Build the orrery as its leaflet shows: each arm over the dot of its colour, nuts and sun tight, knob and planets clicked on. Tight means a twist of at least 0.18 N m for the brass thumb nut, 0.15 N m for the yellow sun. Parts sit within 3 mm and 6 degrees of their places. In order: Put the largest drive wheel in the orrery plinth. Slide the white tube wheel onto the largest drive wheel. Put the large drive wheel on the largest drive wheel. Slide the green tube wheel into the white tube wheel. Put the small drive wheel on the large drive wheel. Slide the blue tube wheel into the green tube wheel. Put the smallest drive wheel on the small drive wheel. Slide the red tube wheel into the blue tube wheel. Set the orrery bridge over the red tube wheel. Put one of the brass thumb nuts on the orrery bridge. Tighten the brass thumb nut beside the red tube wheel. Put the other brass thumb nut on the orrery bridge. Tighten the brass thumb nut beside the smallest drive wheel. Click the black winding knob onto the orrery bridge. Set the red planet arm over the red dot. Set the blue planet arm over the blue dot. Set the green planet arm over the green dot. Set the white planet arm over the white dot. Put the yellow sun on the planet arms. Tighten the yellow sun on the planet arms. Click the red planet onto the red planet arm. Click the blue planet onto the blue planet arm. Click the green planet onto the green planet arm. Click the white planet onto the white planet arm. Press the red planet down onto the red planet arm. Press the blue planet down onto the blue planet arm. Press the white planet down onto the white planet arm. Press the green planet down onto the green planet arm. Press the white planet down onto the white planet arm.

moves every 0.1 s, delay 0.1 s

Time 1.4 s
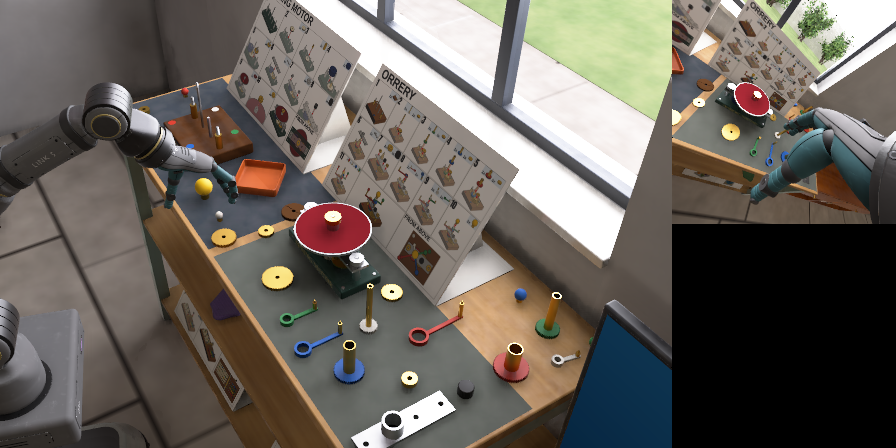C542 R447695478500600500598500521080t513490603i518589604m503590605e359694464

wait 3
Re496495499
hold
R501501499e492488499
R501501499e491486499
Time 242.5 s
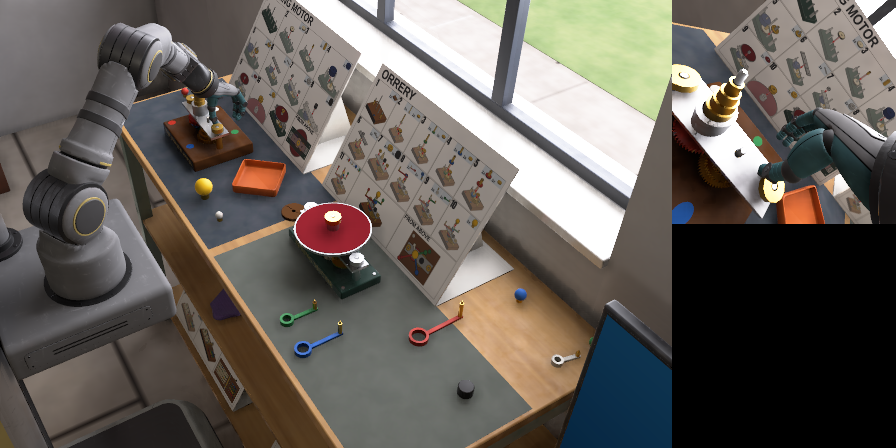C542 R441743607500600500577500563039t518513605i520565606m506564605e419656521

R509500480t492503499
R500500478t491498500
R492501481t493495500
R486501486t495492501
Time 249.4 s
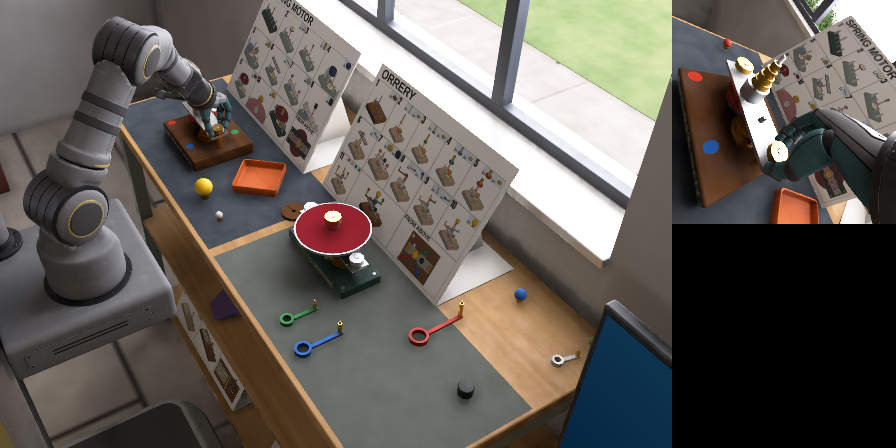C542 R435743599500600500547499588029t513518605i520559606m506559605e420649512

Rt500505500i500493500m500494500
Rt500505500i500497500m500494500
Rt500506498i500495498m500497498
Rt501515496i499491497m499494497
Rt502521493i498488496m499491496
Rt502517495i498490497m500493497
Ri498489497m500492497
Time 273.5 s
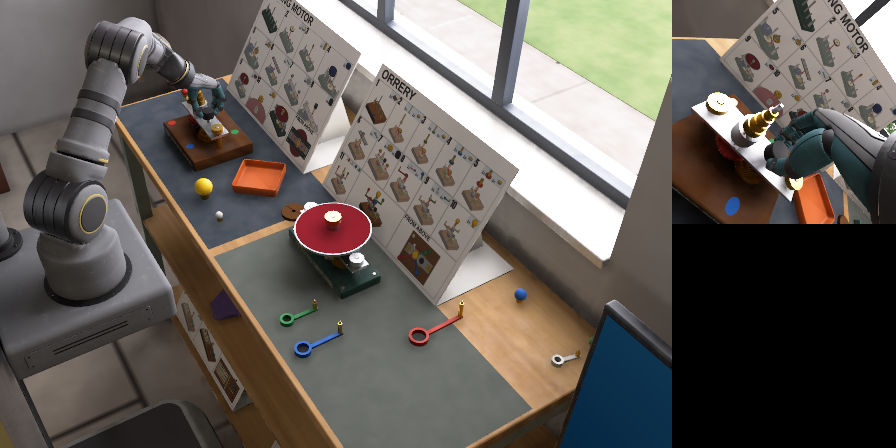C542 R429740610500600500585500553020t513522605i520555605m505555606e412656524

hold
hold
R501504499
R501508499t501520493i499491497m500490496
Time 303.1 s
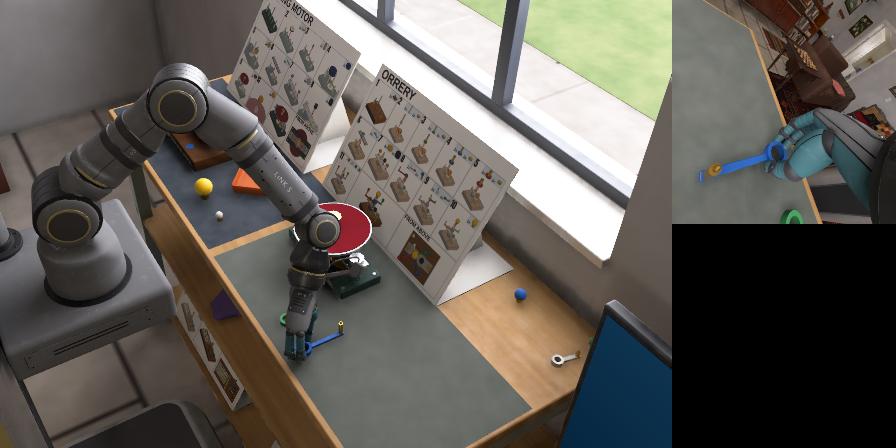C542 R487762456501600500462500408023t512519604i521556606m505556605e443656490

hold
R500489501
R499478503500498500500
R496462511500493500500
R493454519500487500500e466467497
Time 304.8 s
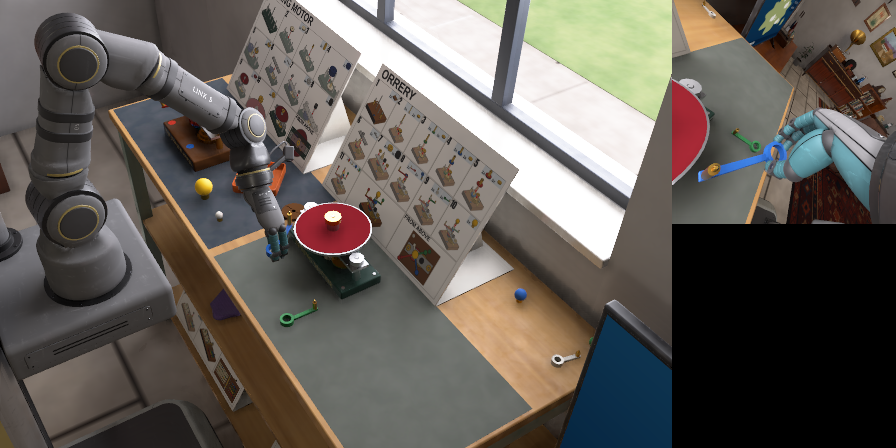C542 R474731489500600500538500407023t512519604i521555606m505555605e409634485

R486488537500475500500
R486489537500474500500
R486489536501475500500
R486490536501474501500
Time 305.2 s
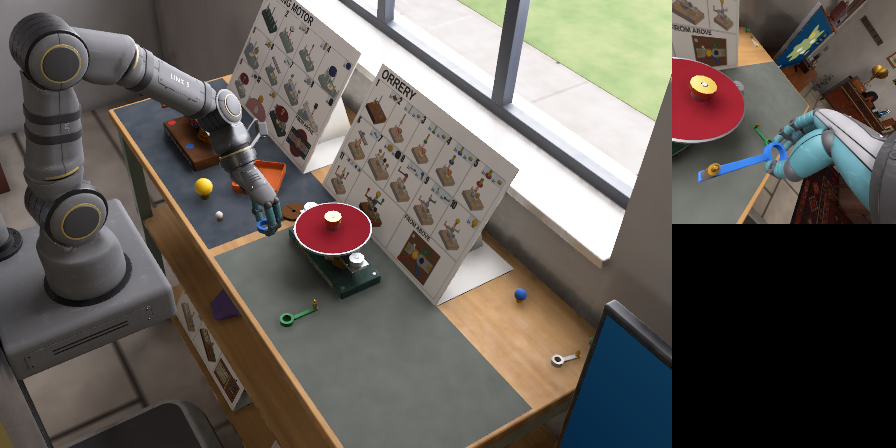C542 R470727501501600500562499422023t512519604i521555606m505555605e402632483

R486490536500475501500
R487491537500474501500
R487491537500475500500
R487492536500474500500
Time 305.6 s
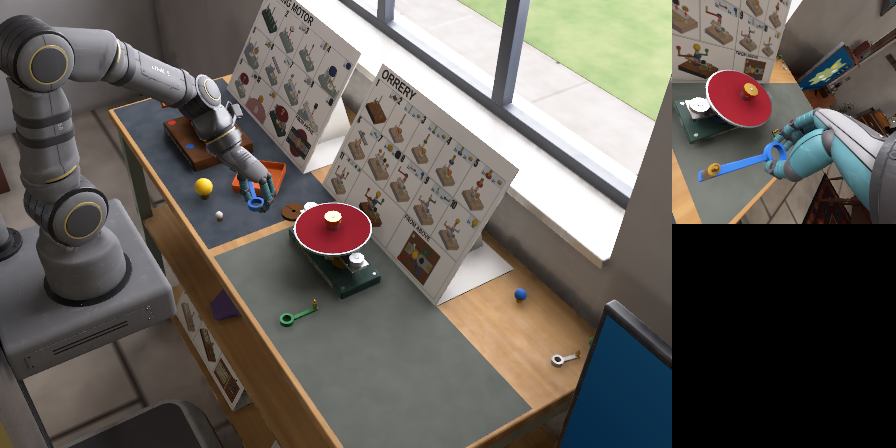C542 R465724512500600500582500442023t512519604i521555606m505555605e397632480

R486492536501475500500
R486493536500474500500
R486493537501475500500
R487493537500474500500
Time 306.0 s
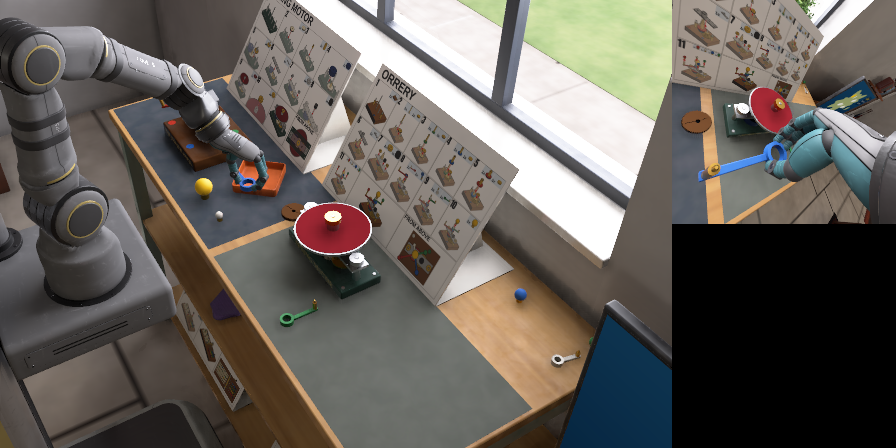C542 R460721524500600500594500467023t512519604i521555606m505555605e395631478

R487493537500475501500
R487494537500474501500
R486494537501475501500
R486495536501475500500
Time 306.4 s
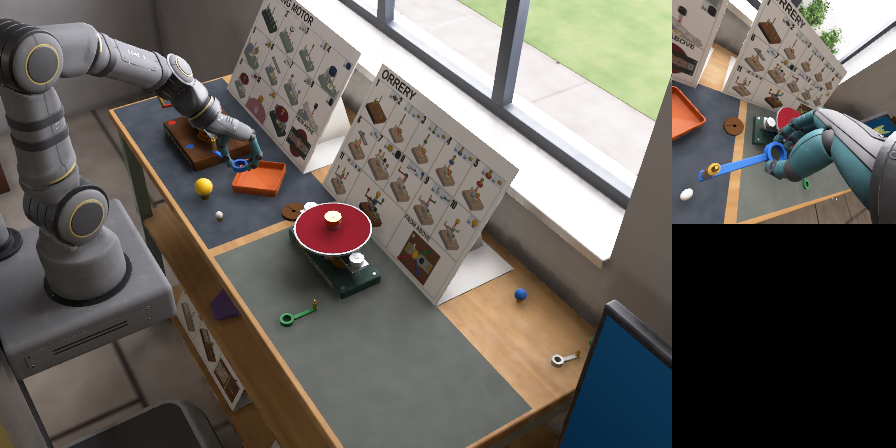C542 R456719536500600499600500495023t512519604i521555606m505555605e394631478

R486495536501475500500t501515496m501495498
R487495536500474500500
R487495536500474500500
R487495537500474500500
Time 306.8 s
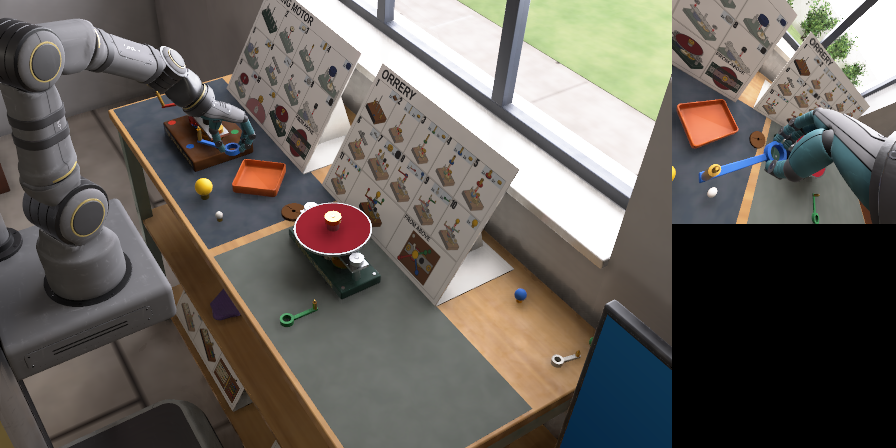C542 R451718548500600500597500523023t512520604i521555606m506556605e394631479

R486496537501474501500
R487497537501474501500
R487497536501475501500
R487497536501475500500
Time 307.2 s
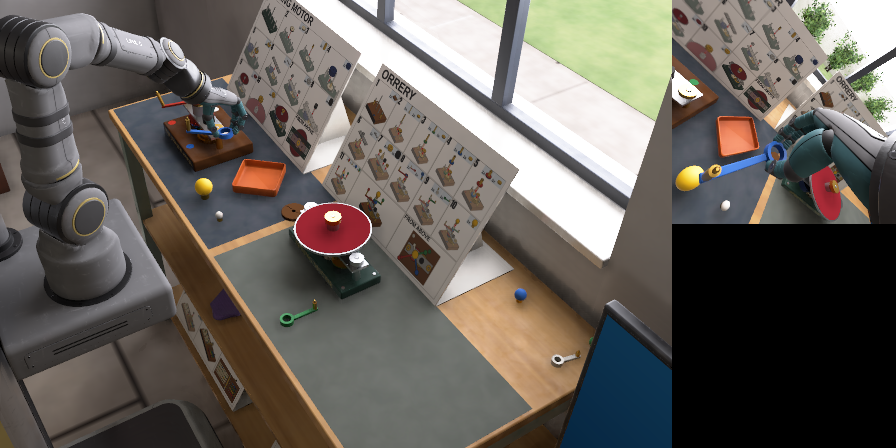C542 R447717560500600500587500550023t512520604i521555606m506556605e396632481

R487497536501475500500
R486498536500474500500
R486498537500474500500
R486498537500474500500
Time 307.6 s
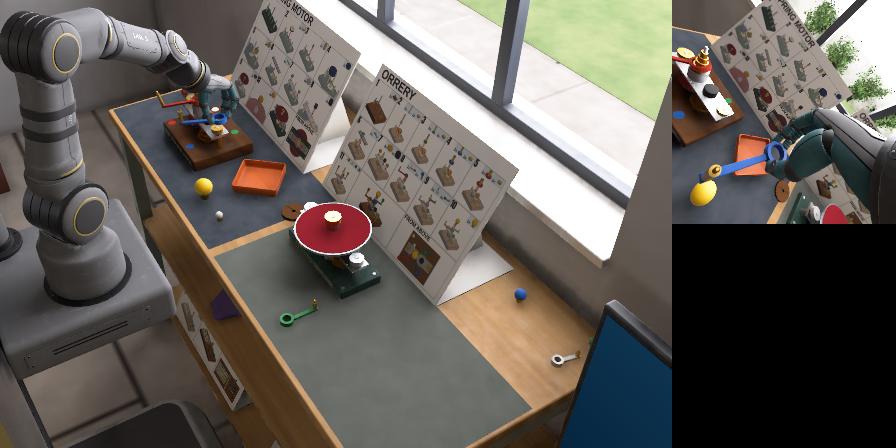C542 R442716571500600499570500572023t512520604i521555606m506556605e398632486

R487498537501474500500
R487499536501475501500
R487500536501475501500
R486500536501474501500
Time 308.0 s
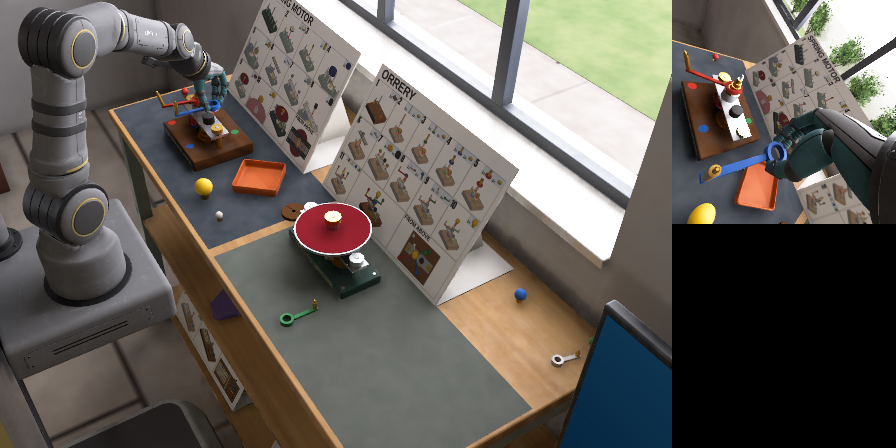C542 R437716583500600499547501588023t512520604i521555606m506556605e402634492

R486501536501474500500t502514496i498491497
R486501536501474500500
R487502536501474500500
R487502536500474500500
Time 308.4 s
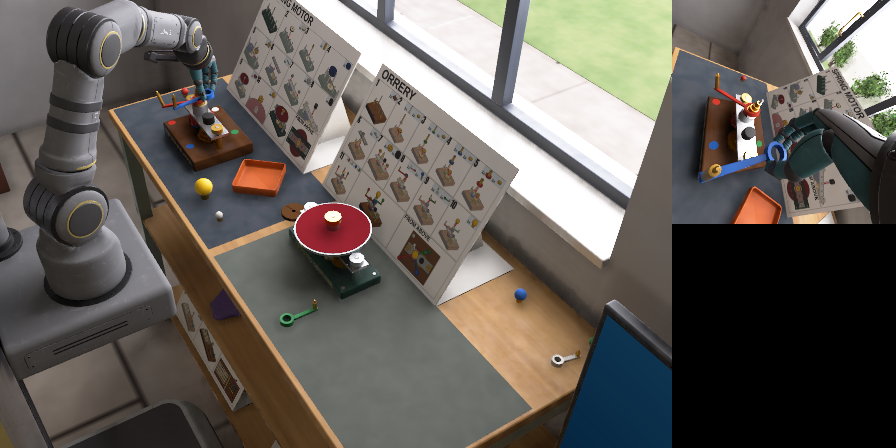C542 R433716595500600499520501598023t512519604i521555605m506556605e409637498

R487503536500474500500
R486504536501475500500
R486506537501475501500
R486508536501475501500
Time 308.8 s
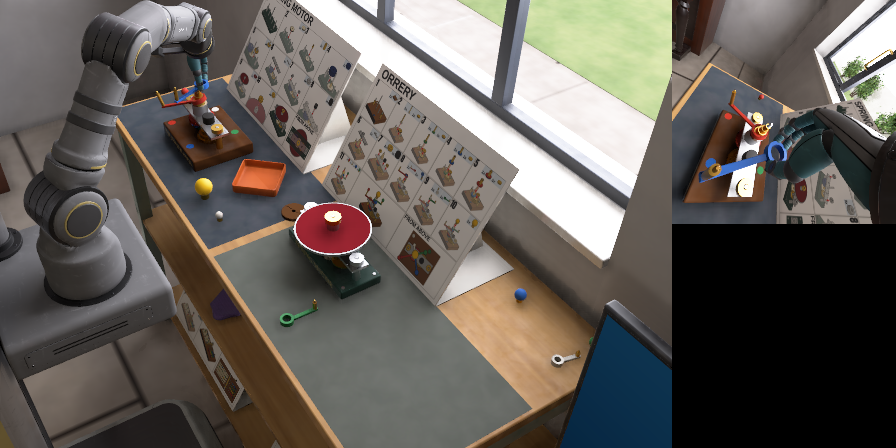C542 R428717606500600499492501600023t512519604i521555605m506556605e418644507

R487512536501475501500
R488517533501476500500
R492524524501483500500
R494527514500489500500
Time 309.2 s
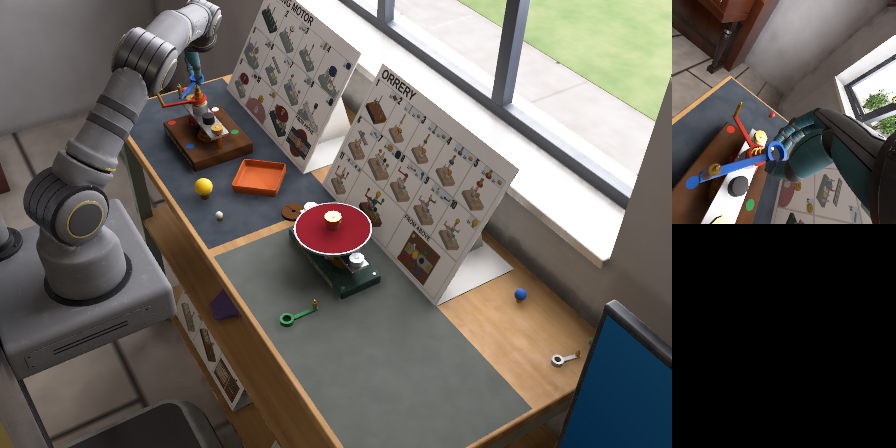C542 R424721618500600499465500594023t512519604i521555605m506556605e425656517

R498521505
Rt503515497
R501504500501500500500
hold
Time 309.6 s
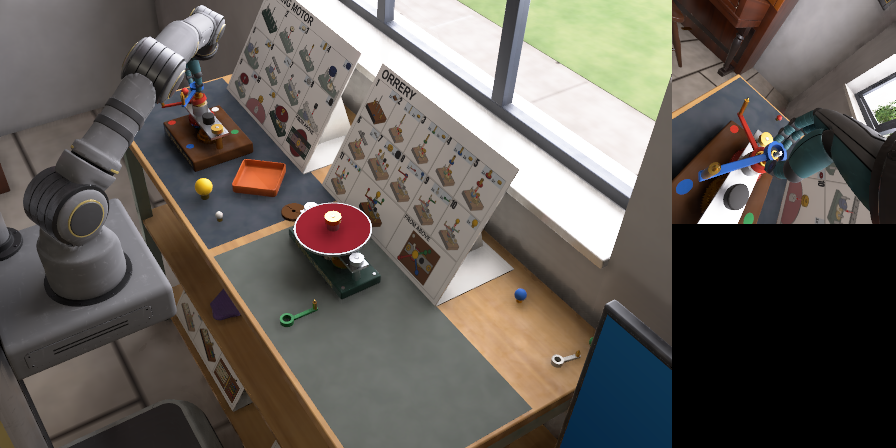C542 R423728620500600499459501591023t513519604i521555605m506556605e426663522

hold
hold
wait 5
Rt500515497
hold
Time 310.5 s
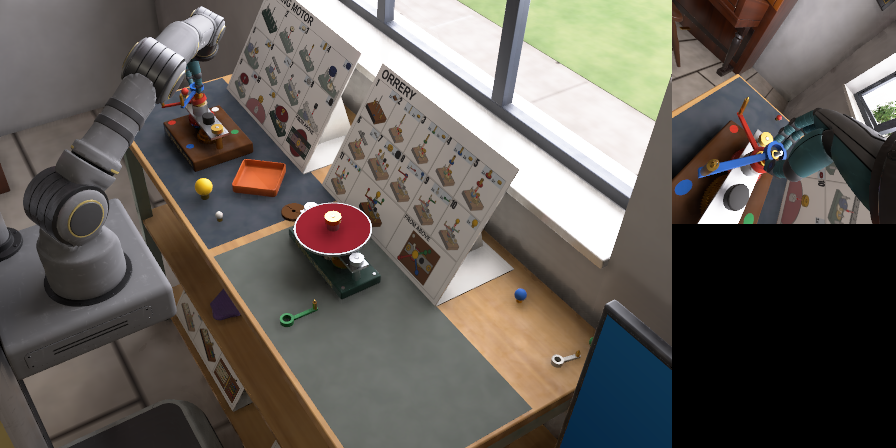C542 R423728621500600500459500591023t514519604i521555605m506556605e427663522

hold
hold
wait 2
R501498498
hold
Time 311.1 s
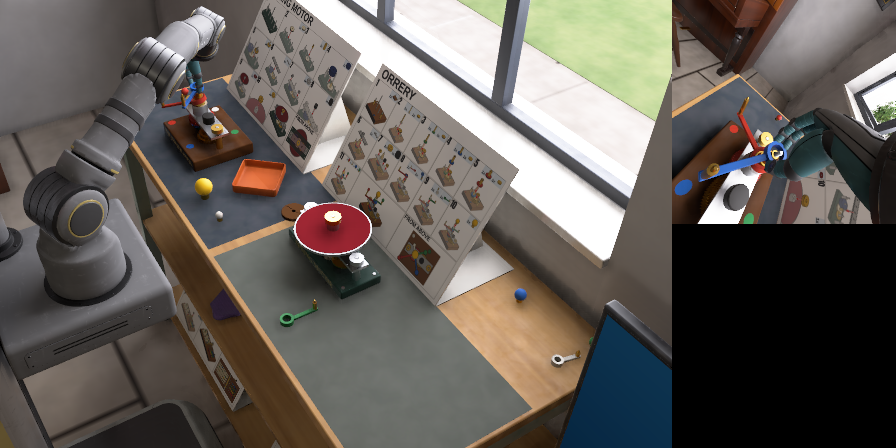C542 R423728621500600500459500591023t513519605i521555605m506556605e427663522

hold
hold
R500499499
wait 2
R501502499
R501507499500499500500
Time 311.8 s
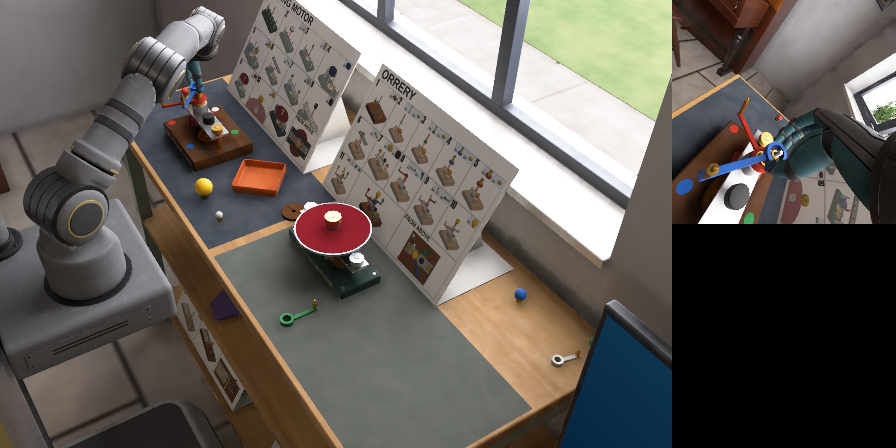C542 R423728620500600500459500591023t513519605i521555605m506556605e427662522

R501510499
R501511499
R501509499500493500500
R500506499500481500500
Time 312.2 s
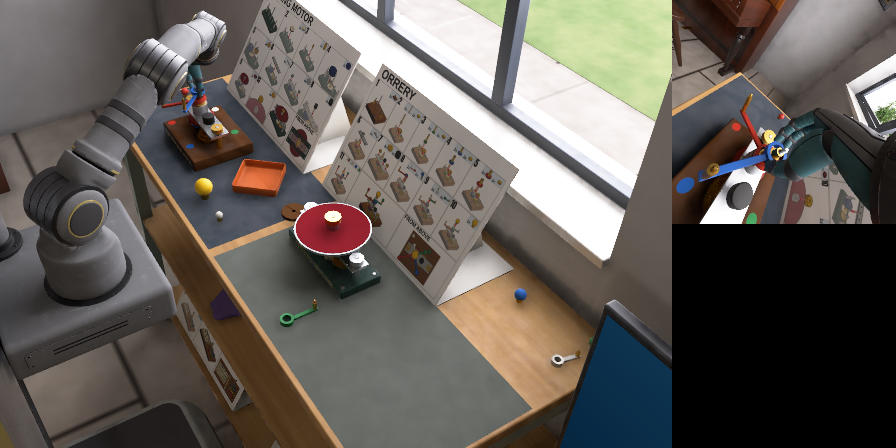C542 R423731620500600500459500591023t513519605i521555605m506556605e427664522

R501503500500483500500
R501503500500500500500
R501502499500521500500
R500502499500534500500
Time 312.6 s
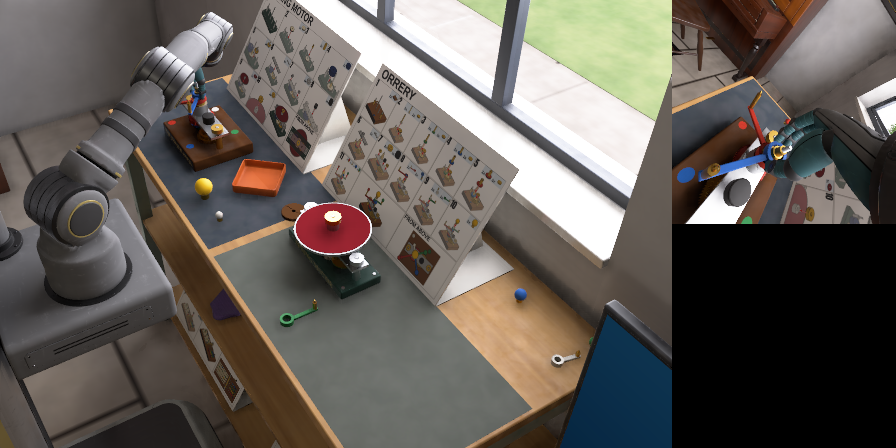C542 R423733620500600499449501586023t513519605i521555605m506556605e429668524

hold
R501500499500503500500
R501501499501487500500
R502503499501485500500
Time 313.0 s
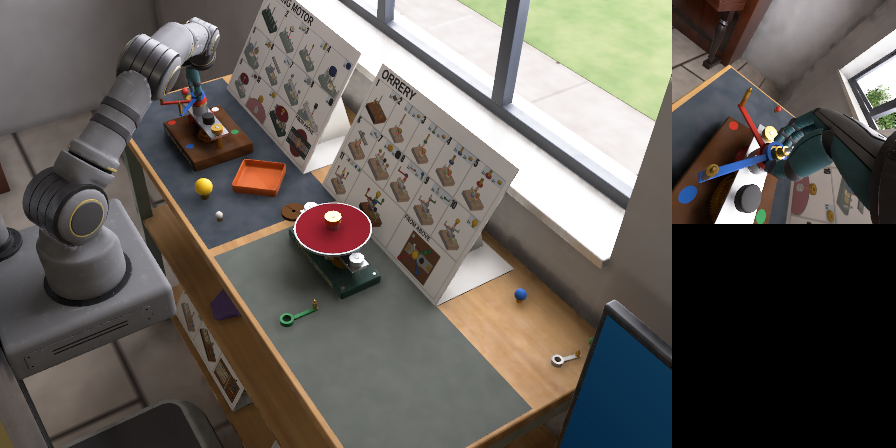C542 R423733620500600499469501595023t512519605i521555605m506556605e425661522

R501503499
R501502499500497500500
hold
hold
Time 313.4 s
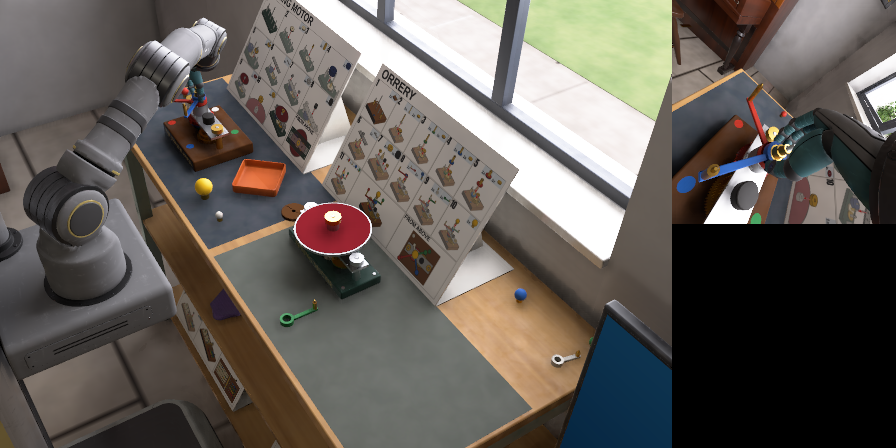C542 R423734620500600500459500591023t513519605i521555605m506556605e428665523

hold
hold
R500500499
R500501499
hold
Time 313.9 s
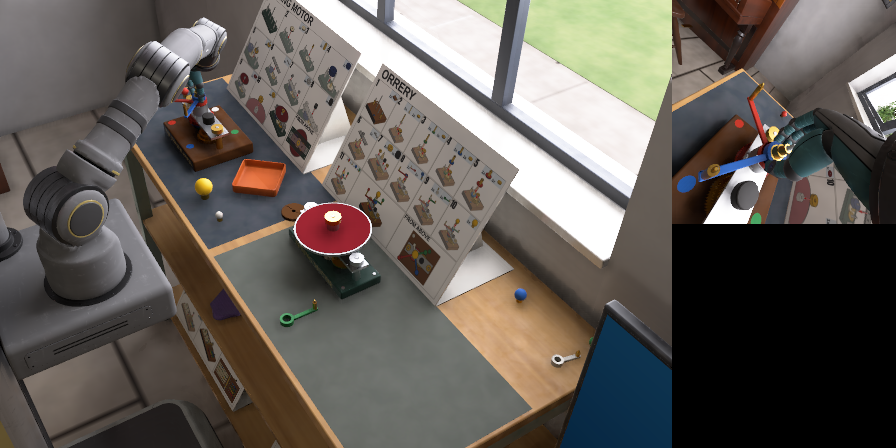C542 R423734620500600500459500591023t513519605i521555605m506556605e428665523

Rt502512497i498494498m500496499
Rt501504500i499498500m500499500
Rt500499500i500501500m500501500
Rt500499500m500501500
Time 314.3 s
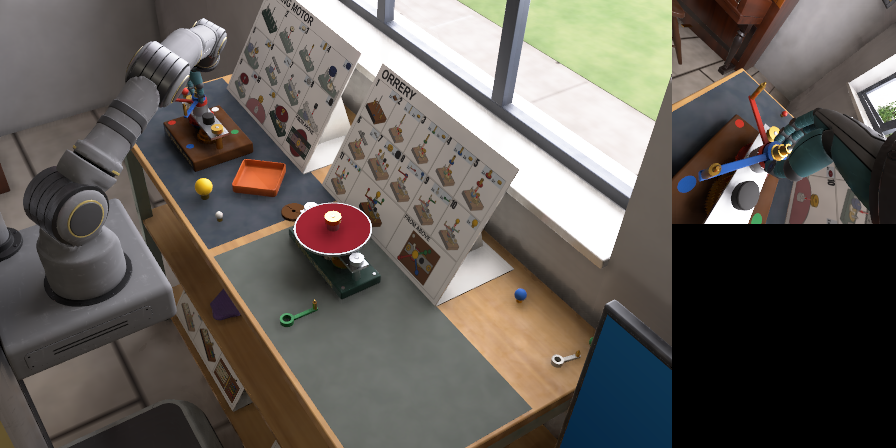C542 R423735620500600500459500591024t513519605i520556605m506556605e428665523

Rt500498500i500501500m500502500
Rt500498500i500502500m500502500
Rt500495500i500507500m500506500
R501499499t500497500
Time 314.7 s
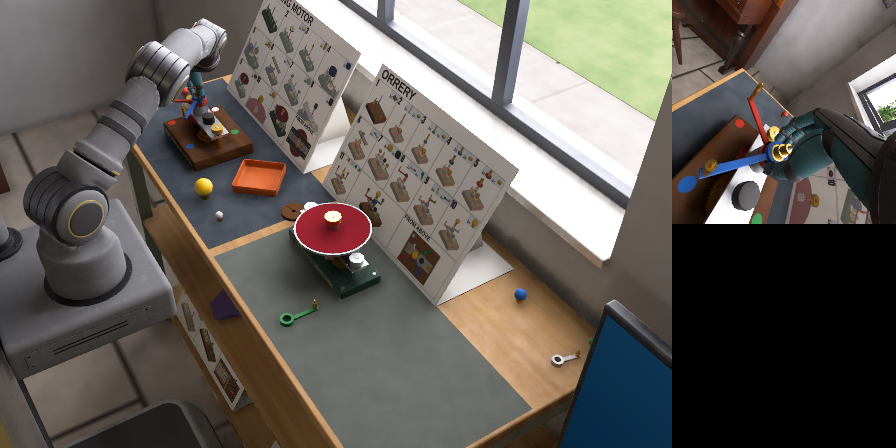C542 R423735620500600500459501591030t513516605i520558606m506559605e428665523

Rt500499500i500504500
hold
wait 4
R501490499
R501480497m500501500
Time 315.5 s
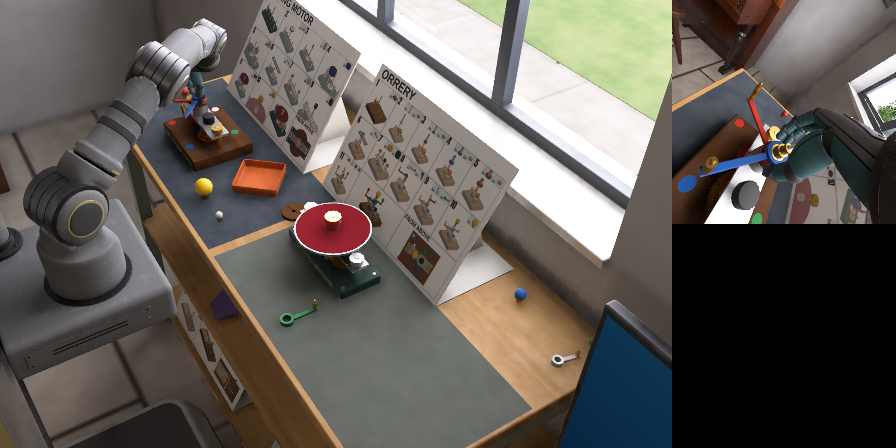C542 R423735620500600500459500591037t512514605i521564606m506563605e428665523

R503469492501501501500
R505464486
R509465477
R513469468500501500500
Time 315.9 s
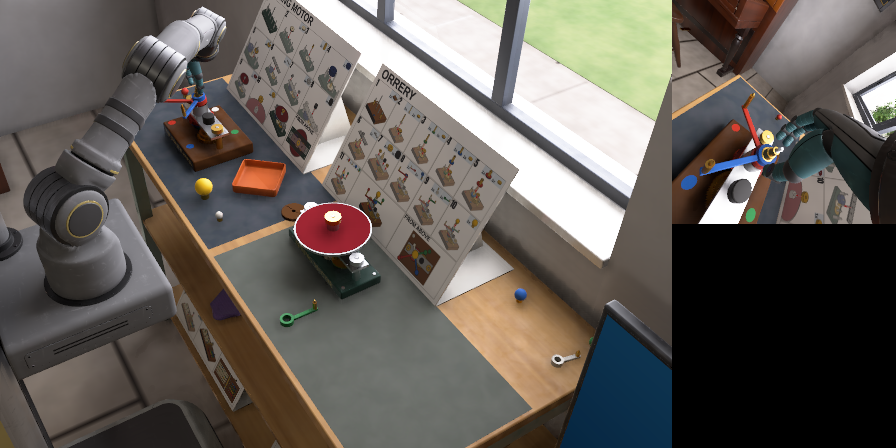C542 R424726618499600500460499591037t512514605i521564606m506564605e427661520

R517476457499502500500
R521481446
R523488438499502500500
R525494434500502500500
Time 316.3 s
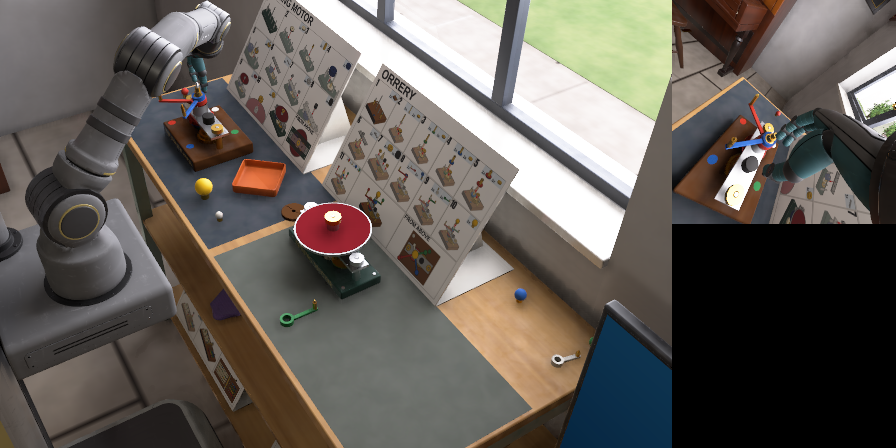C542 R429718605500600500461500592037t512514605i521564606m506564605e428652509

R526500432500503500500
R526503431
R526507431499503501500
R526509431499503501500
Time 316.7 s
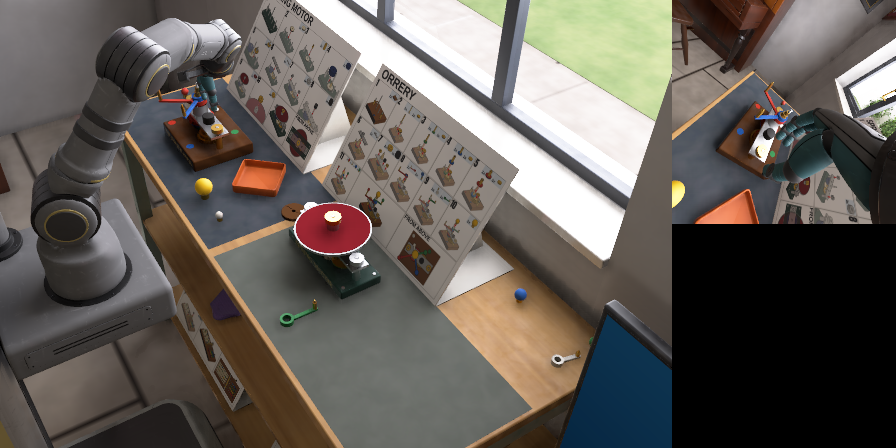C542 R437718583500600501464499593037t512514605i521564606m506564605e428643492

R526512432
R526513432499502500500
R526515432499502500500
R526516432499503500500
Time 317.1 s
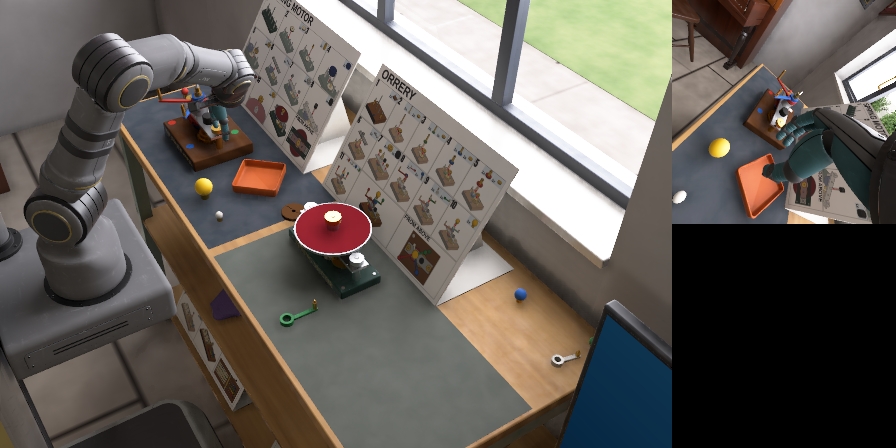C542 R445721562500600501467500594037t512514605i521564606m506564605e424639479

R526517433
R525518434500503501500
R525518434
R525519434500503501500
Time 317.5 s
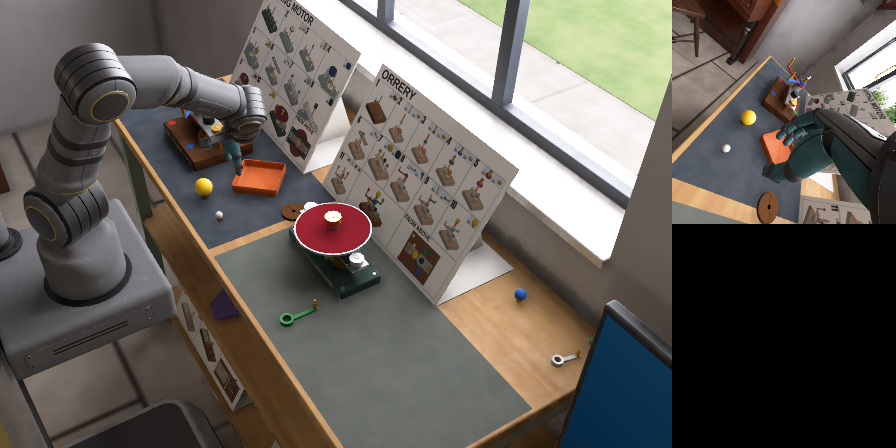C542 R454727541500600500470500595037t512514605i521564606m506564605e420637469

R525520434
R525521435499502500500
R525523435499502500500
R525523436499503500500
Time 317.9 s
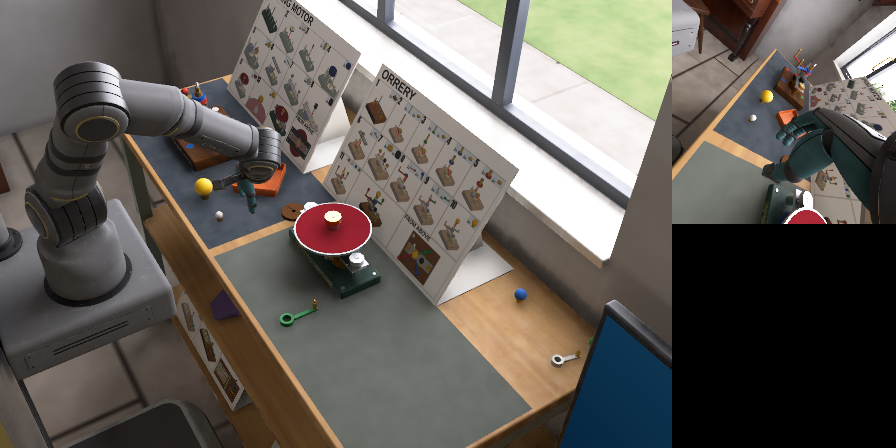C542 R462733520500600501472499596037t512514605i521564606m506564605e421639460

R525524436
R524525436499503500500
R524526436
R524527437499503500500
